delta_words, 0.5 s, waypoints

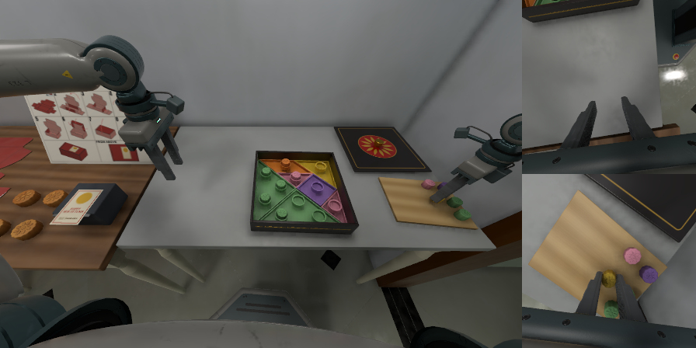R 577 470 317, 0 100 0, 91 0 41, 27. L -247 359 337, 0 100 0, -4 0 -100, 49. Base. Camera 1290, 0 75 66, 100 0 0

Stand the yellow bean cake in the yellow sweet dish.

R left 87 up 55 away 34 tipaway 0 close 1 L right 0 tipaway 0 B500500500
